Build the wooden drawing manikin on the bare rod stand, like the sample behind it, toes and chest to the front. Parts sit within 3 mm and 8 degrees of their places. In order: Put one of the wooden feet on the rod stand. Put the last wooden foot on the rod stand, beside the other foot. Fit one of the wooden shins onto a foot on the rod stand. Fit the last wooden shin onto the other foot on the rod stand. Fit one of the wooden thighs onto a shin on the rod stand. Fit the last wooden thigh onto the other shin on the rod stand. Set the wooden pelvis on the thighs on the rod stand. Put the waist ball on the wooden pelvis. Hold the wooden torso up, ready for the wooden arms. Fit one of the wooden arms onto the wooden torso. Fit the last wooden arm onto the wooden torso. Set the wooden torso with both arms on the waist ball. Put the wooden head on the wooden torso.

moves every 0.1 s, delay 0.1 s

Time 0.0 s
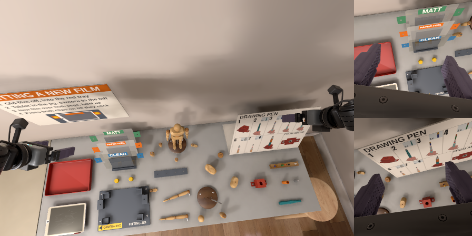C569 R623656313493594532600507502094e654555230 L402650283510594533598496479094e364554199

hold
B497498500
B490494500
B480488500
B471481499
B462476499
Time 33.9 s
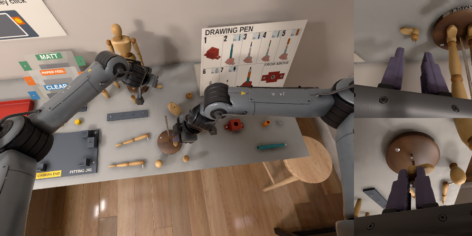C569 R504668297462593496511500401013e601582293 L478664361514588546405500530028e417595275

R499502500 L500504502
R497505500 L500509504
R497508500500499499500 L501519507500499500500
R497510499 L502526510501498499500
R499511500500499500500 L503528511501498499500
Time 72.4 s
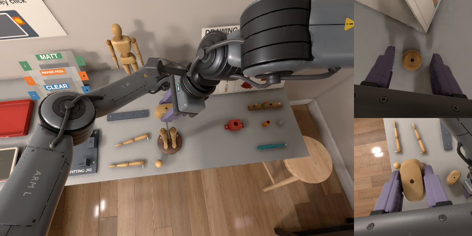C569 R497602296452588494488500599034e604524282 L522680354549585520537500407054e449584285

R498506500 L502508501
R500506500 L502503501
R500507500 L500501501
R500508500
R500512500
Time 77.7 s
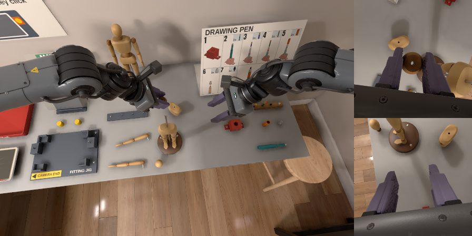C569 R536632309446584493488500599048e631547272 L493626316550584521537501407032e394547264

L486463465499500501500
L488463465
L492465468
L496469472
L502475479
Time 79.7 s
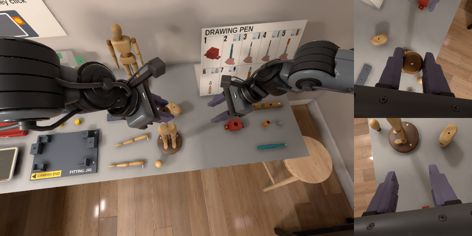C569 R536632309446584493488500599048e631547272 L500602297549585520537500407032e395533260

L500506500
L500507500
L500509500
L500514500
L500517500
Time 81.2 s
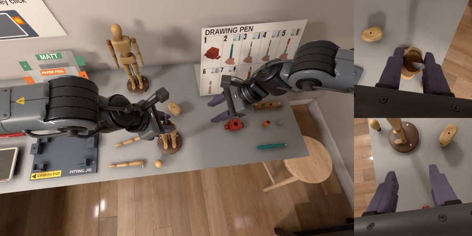C569 R536632309446584493488500599048e631547272 L500627297549585520537500407032e396546266

L500502500
L500501500
hold
hold
R500500500500500500510 L500500500500500501515
hold
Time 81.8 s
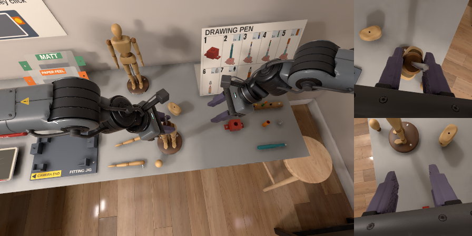C569 R536632309446584493488500599048e631547272 L500629297549585519537500407032e397547267

hold
hold
hold
hold
R499501501 L499500500
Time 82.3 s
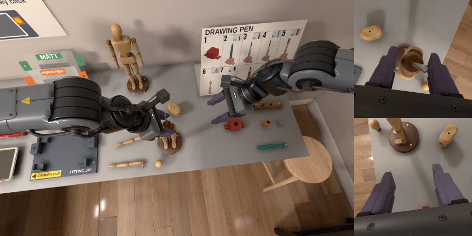C569 R536632309446584493488500599058e631547272 L500629297549585519537500407047e397547267

R497503502 L497498499
R492509506500503500500 L490495497
R484516511500507500500 L481491495
R476520515500514499500 L471497495498500504500
R472522519500522499500 L464510497496500511500
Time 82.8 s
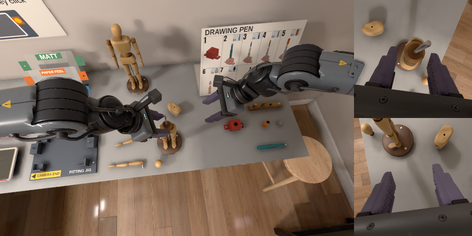C569 R530637313446584497495500600058e628548276 L494626296548586519537500407047e392546263

R470523522500527499500 L464524499494500516500e508491504
R470522523500528499500 L468533501493501519500
R470521523500528499500 L472538505493501519500
R471521522500528499500e460509524 L475541507493501518500
R474522519500525498500e458511522 L478541509494501517500
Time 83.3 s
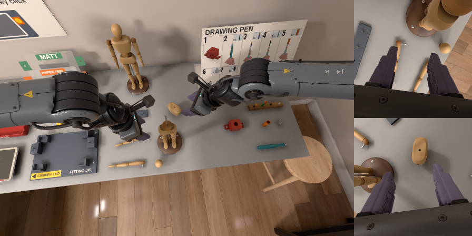C569 R514649324453585522544501590058e613555289 L476642296520598507536500407047e397544266

R479523516500520499500e464514517 L481541510495501515500
R486522512500514500500e475516511 L484538509496500512500
R492519507501508500500 L487534507497500508500
R496514504 L490527504499501505500
R498508502 L492520501500500502500
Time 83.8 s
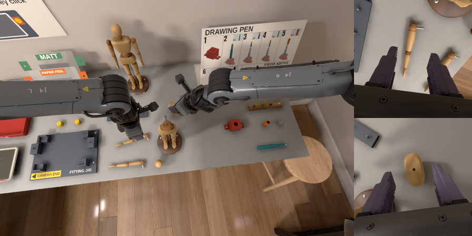C569 R505661331462586534567500574058e597562297 L467663301497600499535500406047e412551277

L495512500
L497506500500500500500
L499502500
R500500500
hold
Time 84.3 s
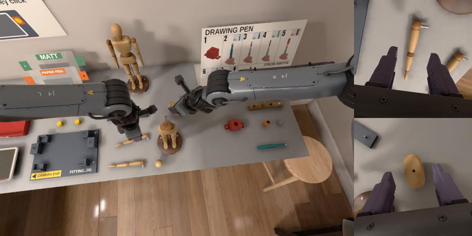C569 R505662331462586534567500574058e596564297 L465667301496600499534500406047e412555278

hold
R500504501
R499510503500499500500
R496519504500497500500
R494525505500496500500
R495527504500497500500
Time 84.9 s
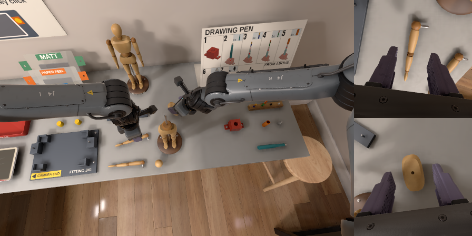C569 R504666332461586533565500576058e594567297 L465667301496600499534500406047e412555278

R495525503500498500500
R496520503
R497514502
R499508502
R500503501
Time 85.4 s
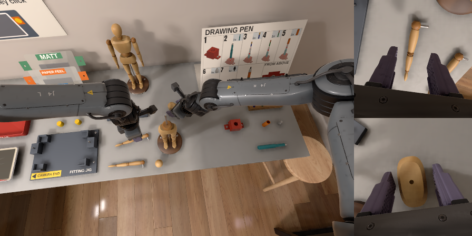C569 R502678334460586532562500578058e590575298 L465667301496600499534500406047e412555278

hold
R500500500
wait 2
R500500500500500500460
R500500500500500500460
R500500500500500500460
hold
R500500500500500500460
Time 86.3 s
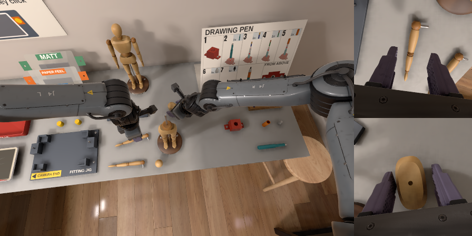C569 R502679334460586532563500578041e589575298 L465667301496600499534500406047e412555278

R500500500500500500460
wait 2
R500499500
R500496500
R499487500
R499474499500498500500e504480501
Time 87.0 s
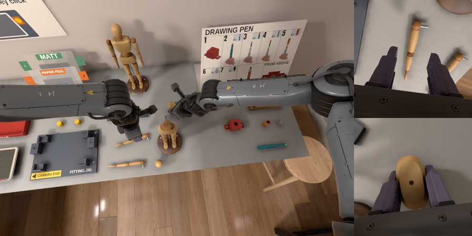C569 R501677334460586532562500578038e590574298 L465667301496600499534500406047e412555278

R500463497500492500500
R500457495500484500500 L500500501
R500456493499477500500
R500458492499473500500
R501461491500471500500
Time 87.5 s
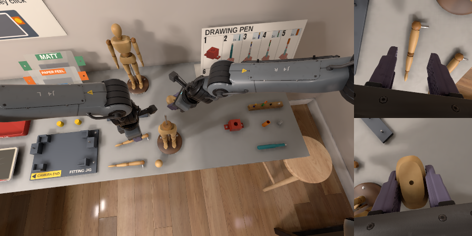C569 R501657332453586520539500592038e595561297 L465667301496600499535500406047e412555278

R501462491500470500500
R501462491500470500500
R502461492499471500500e494471496
R503462492499471500500e491470496
R503462491500471500500
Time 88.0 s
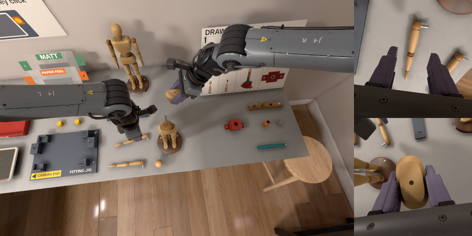C569 R502636327449586492485500599038e597546294 L465667301496600499535500406047e412555278

R503462491500471500500
R504461492500470500500
R504461492500470500500
R505462492500471499500
R504462491500472499500
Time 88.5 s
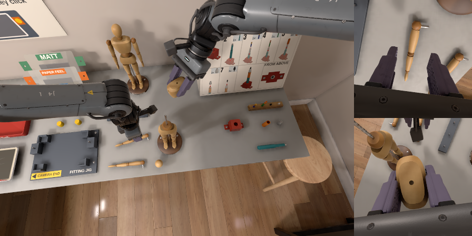C569 R505615322461586467434499575038e588530291 L465668301496600499534500406047e412555278

R503462489499473500500
R500466484499476500500
R497472478500482500500
R495482477500490499500
R494492480500495500500
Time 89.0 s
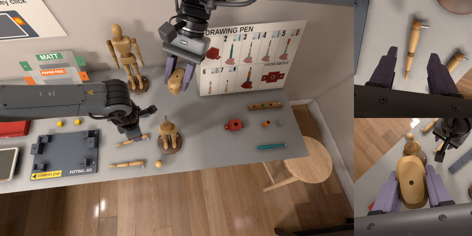C569 R505596312479586454409500541038e574513283 L465668301496600499534500406047e412555278

R494499486
R497501493
hold
R500500500
hold
hold
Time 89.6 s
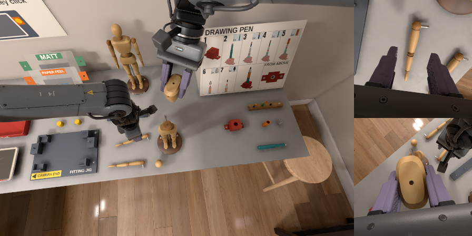C569 R503596308480586453408500539038e575513283 L465668301496600499534500406047e412555278

R497500493 L498504499500500500489
R493500485 L496509498
R491501479500501499500 L492519496e493519498
R490502477 L488526495e488525496
R491503478499501500500 L487528495
